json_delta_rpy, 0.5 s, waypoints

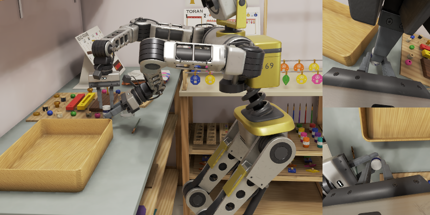R 499 -42 104, 0 1 -100, 100 -5 0, 29. L 496 -44 66, 88 0 -47, -1 -100 0, 31. Base. Camera 506 1539 591, -13 -94 -31, -99 14 -4

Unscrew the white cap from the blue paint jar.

{"right": {"position": {"x": 1.1, "y": -1.3, "z": 0.6}, "rotation": {"roll": -0.7, "pitch": 0.4, "yaw": 56.2}, "grip": 0.00}, "left": {"position": {"x": -0.1, "y": 1.2, "z": 0.5}, "rotation": {"roll": 0.1, "pitch": -0.2, "yaw": 0.1}, "grip": 0.20}, "base": {"forward": -0.2, "left": 0.0, "turn_left": 0.0}}
